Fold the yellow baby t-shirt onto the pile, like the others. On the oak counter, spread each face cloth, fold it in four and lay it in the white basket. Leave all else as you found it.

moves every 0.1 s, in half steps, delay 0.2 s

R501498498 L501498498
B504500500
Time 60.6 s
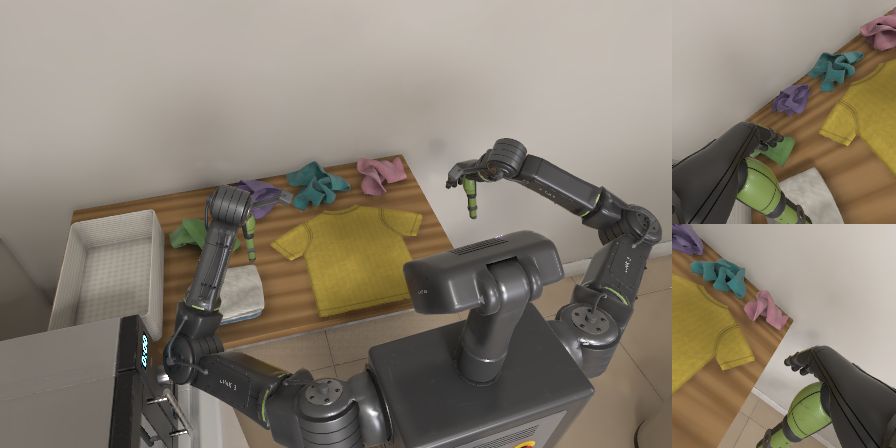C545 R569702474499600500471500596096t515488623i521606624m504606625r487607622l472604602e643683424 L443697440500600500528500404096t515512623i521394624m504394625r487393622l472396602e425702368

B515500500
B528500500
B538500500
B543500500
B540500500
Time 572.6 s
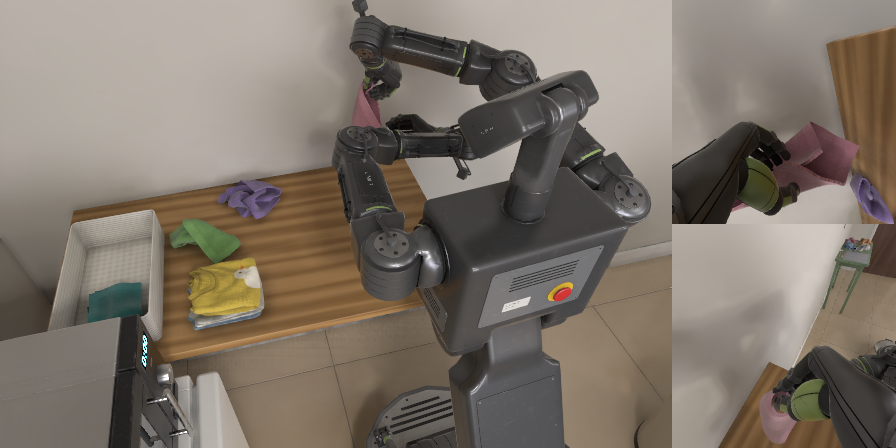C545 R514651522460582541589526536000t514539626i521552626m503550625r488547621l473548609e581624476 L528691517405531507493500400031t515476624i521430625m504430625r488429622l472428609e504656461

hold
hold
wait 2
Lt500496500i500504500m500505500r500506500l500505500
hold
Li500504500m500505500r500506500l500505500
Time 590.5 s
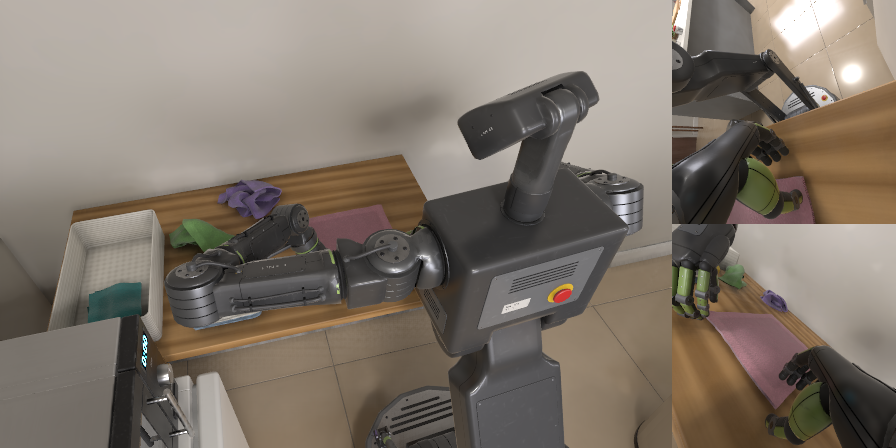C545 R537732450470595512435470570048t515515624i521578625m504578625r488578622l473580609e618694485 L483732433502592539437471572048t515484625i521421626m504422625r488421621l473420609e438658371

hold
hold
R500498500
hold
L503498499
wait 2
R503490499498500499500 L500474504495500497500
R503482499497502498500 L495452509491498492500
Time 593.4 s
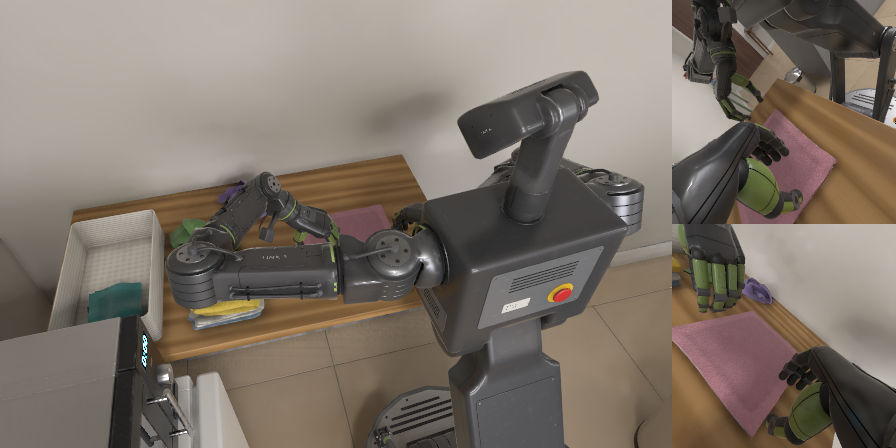C545 R534720458478597506445483582048t515515624i521578625m504578625r488578622l473580609e613688487 L480719449501599510400500502047t515484625i521422626m504422625r488421621l473420609e437654378

R496496514497506498500 L501494514497472501500
R496496514498506499500 L501496514497470501500
R498494515498506499500 L499496516498470499500
R497496512498508499500 L499496513497472498500
R497496512498508499500 L501496514497472498500
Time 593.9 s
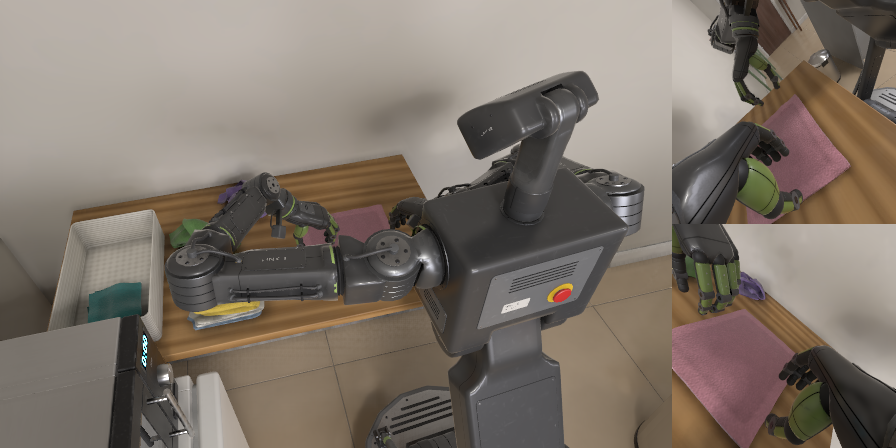C545 R532720462480598505450486586048t515515624i521578625m504578625r488578622l473580609e612687488 L479718454499600507403501475047t515484625i521422626m504422625r488421621l473420609e437655377

R497496512497508501500 L501496514498472499500
R497496512497508501500 L501496514497472501500
R497498512497508501500 L499496516496470500500
R496496514497508501500 L499496516497470498500
R496496514498508499500 L499498513498472499500
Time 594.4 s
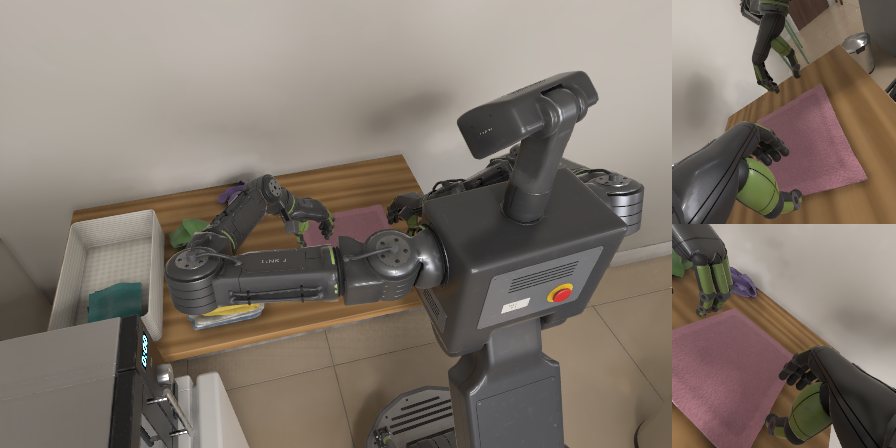C545 R530719466481598504457488589048t515515624i521578625m504578625r488578622l473580609e611687488 L478718458499600503414501449047t515484625i521422626m504422625r488421621l473420609e437655376

R497498512498508499500 L499498513497472501500
R497498512497508501500 L500498512497474501500
L502496508498484499500e501492503
R502498501
hold
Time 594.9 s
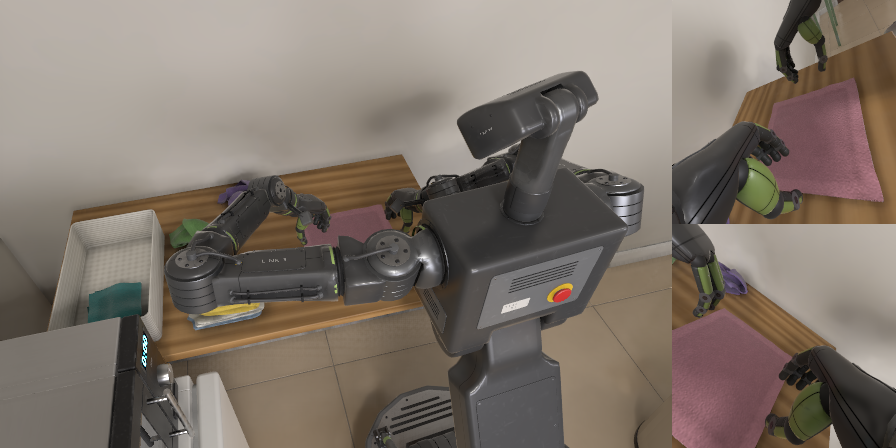C545 R529719470482598503463491592048t515515624i521578625m504578625r488578622l473580609e610687488 L478718462500600500429500429047t515484625i521422626m504422625r488421621l473420609e437655376

hold
R500502504500502500500 L501498498501488498500
R496508510498504499500 L503500499500474496500
R495510511498504499500 L504502500500470496500
R495508511500504500500 L504502500499472497500
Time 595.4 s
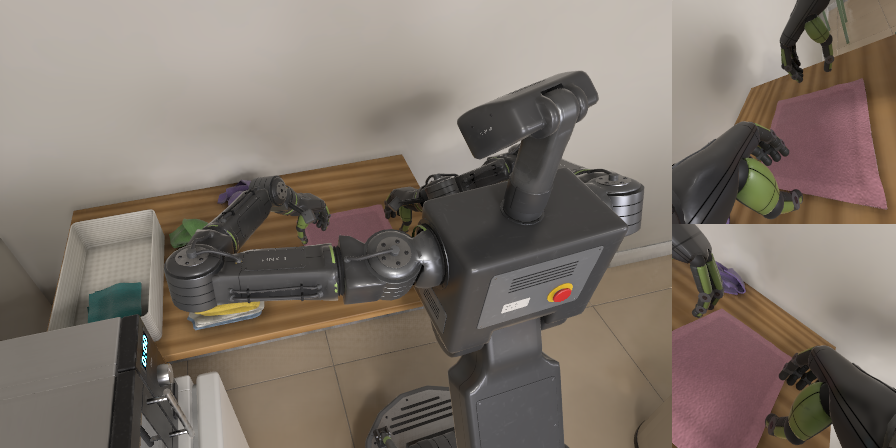C545 R528719471482598502465491593048t515515624i521578625m504578625r488578622l473580609e610688488 L477717463501600500435501424047t515484625i521422626m504422625r488421621l473420609e437654375

R496508510500506500500e496500500 L504502500500472496500
R496510510497506501500e496498500 L502504501500470496500
R496510510497504501500 L502508501500470496500
R498510508498504499500 L502508504500472496500
R498510508498506499500 L502508504499472494500
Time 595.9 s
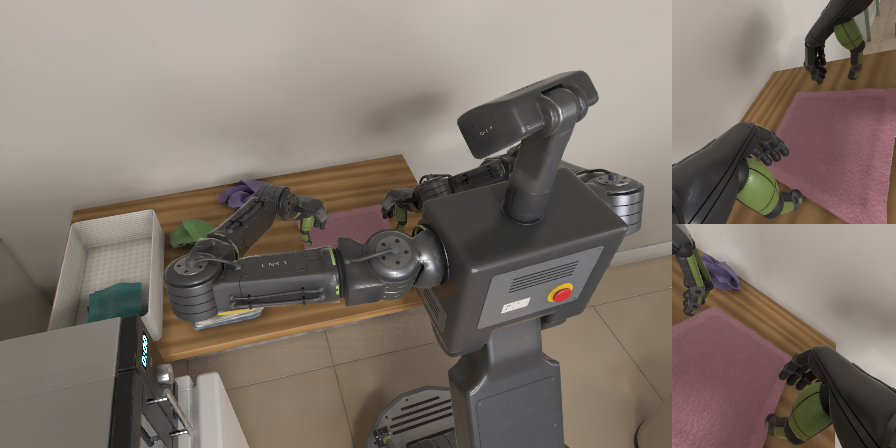C545 R527722474483598501469493595048t515515624i521578625m504578625r488578622l473580609e610688487 L478719463506600501459503409047t515484625i521422626m504422625r488421621l473420609e438655372

R498512508 L500510504499470494500
R499512506499504502500 L501512503500470496500
R499512506498506499500 L502512504500470496500
R500510504498506499500 L501512506500470496500
R500510504 L501514506500472496500
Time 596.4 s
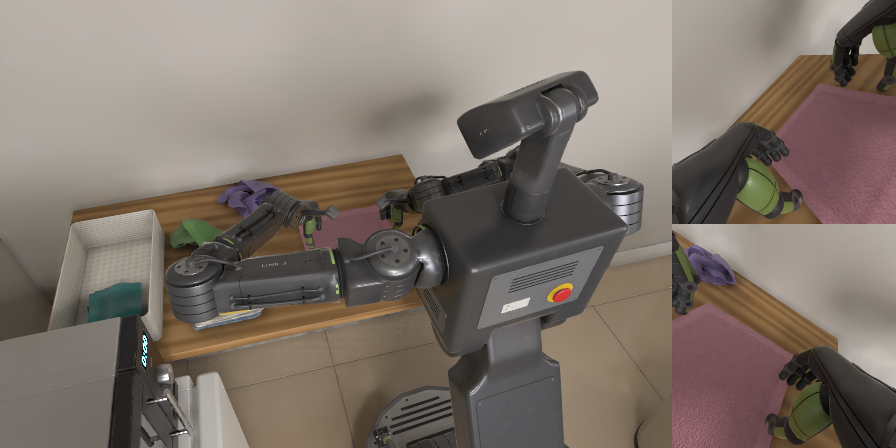C545 R525726477483599500473495596048t515515624i521578625m504578625r488578622l473580609e609690486 L478722465510599503486504401047t515484625i521422626m504422625r488421621l473420609e438656372

R501512506 L500516504500472496500
R502514504 L500516504500472496500
R501514503 L500516504500474496500
R501514503 L500520504499478497500
R501514503 L500528507
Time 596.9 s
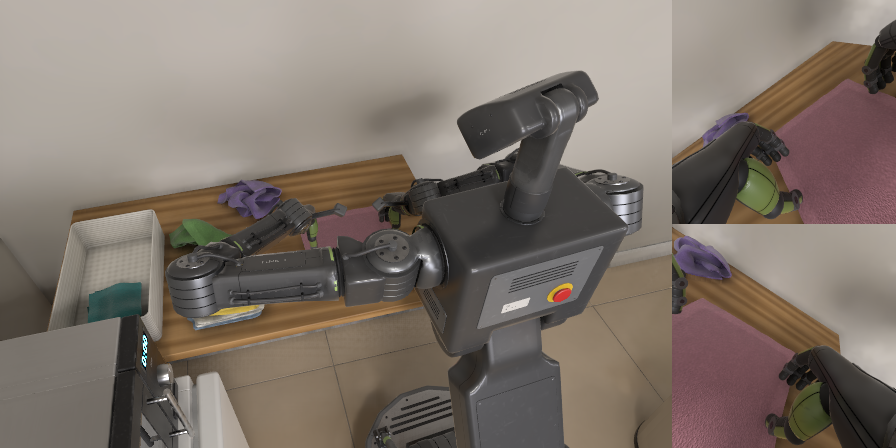C545 R525730478484599500476496597048t515515624i521578625m504578625r488578622l473580609e609691486 L477727466514599506513504401047t515484625i521422626m504422625r488421621l473420609e437657375

R502514501 L500532507500496500500e498500527
L501522503
R503500499 L502504501
hold
hold
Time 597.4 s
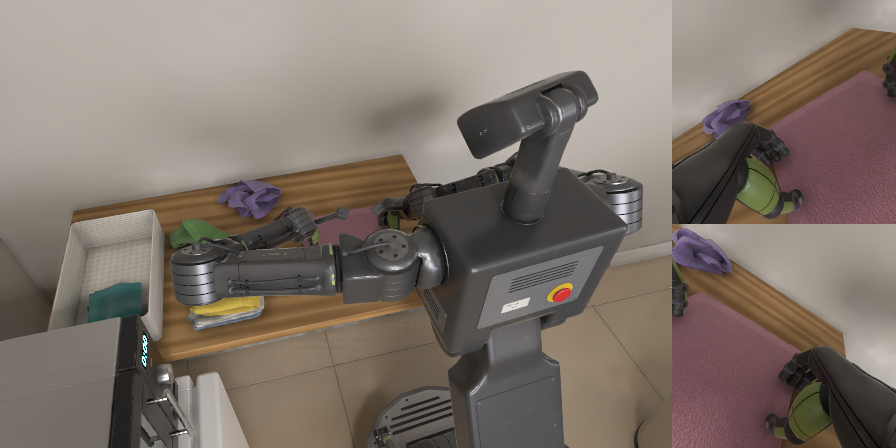C545 R524734479484599500476496597048t515515624i521578625m504578625r488578622l473580609e610693485 L477734468515599507523503403047t515484625i521422626m504422625r488421621l473420609e437658381

R503502499 L503502499
R503506499 L503506499
R503508499 L501508498
R503508499 L501508498
hold
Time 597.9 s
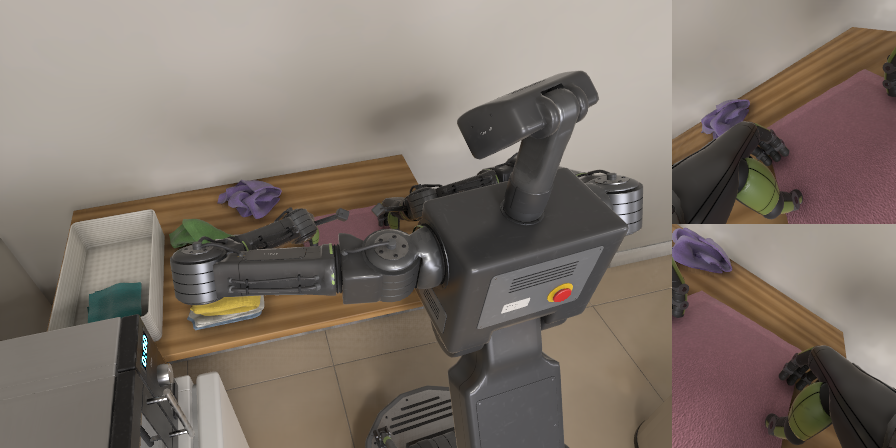C545 R524735479484599500476496597048t515515624i521578625m504578625r488578622l473580609e610694485 L477735468514599507523503403047t515484625i521422626m504422625r488421621l473420609e437658382

hold
Rt500501501
Lm501501500
Rt500505501i500495500m499495501r500494500l500496500 Lt500495500i500506500m501505500r500505500l500504500
Rt500505500 Lm500505500
Rt500506500i500495500m500495500r500494500l500496500 Li500506500m500505500r500505500
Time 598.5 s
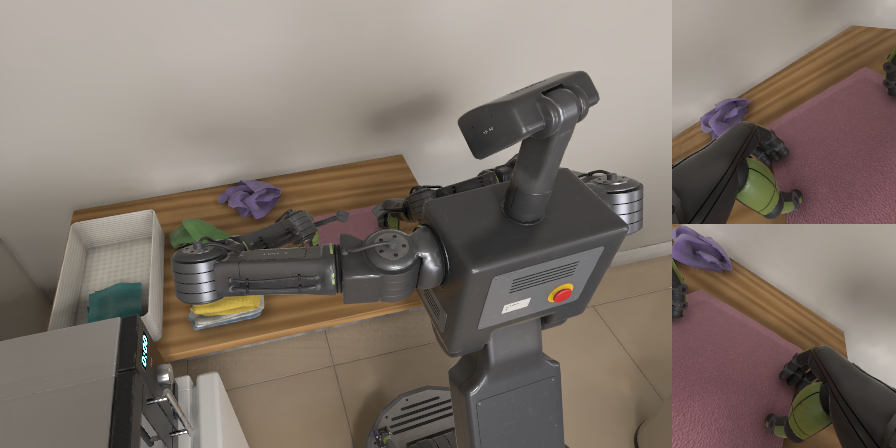C545 R524735479483599500476496597047t515515625i521578625m504578625r488578622l473580609e610694484 L477736468515599507523503403047t515484625i521422626m504422625r488422621l473420609e437658382

R501504498t499506500i500495500m500494500r500494500l500496500 Lt500495499i500507499m500505500r500505500l500504500
Ri500495500m500494500r500494500l500496500 Li500507499m500505500r500505500
Rt500506500i500495500m500495500r500494500l500496500 Lt500495500i500506500m500505500r500505500l500504500
R504504498t500507499i500495500m500494500r500494500l500496500 Li500504500m500505500r500505500l500504500
Rt500507499i500495500m500494500r500494500l500495500 Lt500496500i500504500m500504500r500505500l500504500
